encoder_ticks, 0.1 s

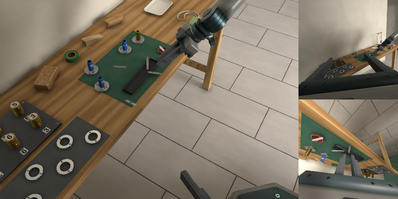R joints 68 107 -107 124 -165 26 -103, 418 -619 66, 69 -12 -71, 17 99 -1, 20. L joints 39 34 -34 122 -97 41 -19, 580 -5 321, 31 -95 -7, -95 -31 -3, 128. Torso joints 711. Camera 619 172 805, -12 -63 -77, -98 21 -1
2816,3270,833,3463,176,2345,874,20,2496,2439,1660,3436,939,2518,1831,128,711

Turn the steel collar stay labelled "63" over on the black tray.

2958,3258,683,3438,161,2348,852,20,2496,2438,1660,3436,938,2518,1831,128,711
